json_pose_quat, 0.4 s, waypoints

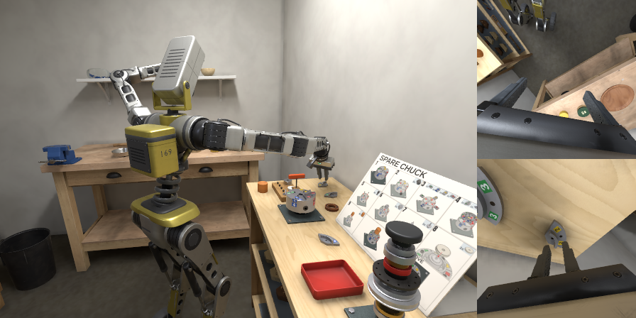R 646 -386 48, 37 -1 -93, 4 100 0, 23. L 331 316 410, 0 0 -100, 0 100 0, 110. Base. Camera -552 -799 509, 74 60 -28, 62 -78 -3
{"right": {"position": [0.646, -0.386, 0.048], "rotation": [0.189, 0.020, 0.982, -0.003], "gripper": 0.023}, "left": {"position": [0.331, 0.316, 0.410], "rotation": [0.000, -0.001, 1.000, 0.000], "gripper": 0.110}, "base": [0.000, 0.000, 0.000]}

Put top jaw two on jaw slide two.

{"right": {"position": [0.646, -0.386, 0.024], "rotation": [0.191, 0.019, 0.981, -0.004]}}
